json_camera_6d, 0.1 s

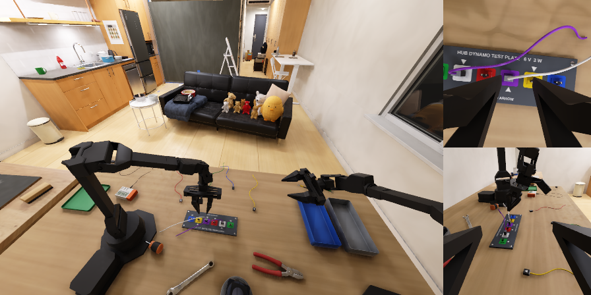R 259 159 581, -99 13 8, -2 -64 77, 66. L -78 269 624, -3 95 30, -99 -6 9, 29. Camera 681, 0 -78 -62
{"right": {"position": [0.259, 0.159, 0.581], "rotation": [-0.152, -0.760, -0.631, -0.022, -0.636, 0.771], "gripper": 0.066}, "left": {"position": [-0.078, 0.269, 0.624], "rotation": [-0.098, 0.293, -0.951, -0.995, -0.055, 0.085], "gripper": 0.029}}

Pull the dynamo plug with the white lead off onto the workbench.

{"right": {"position": [0.259, 0.159, 0.581], "rotation": [-0.152, -0.761, -0.631, -0.022, -0.636, 0.771], "gripper": 0.066}, "left": {"position": [-0.072, 0.276, 0.628], "rotation": [-0.124, 0.300, -0.946, -0.991, -0.080, 0.105], "gripper": 0.029}}
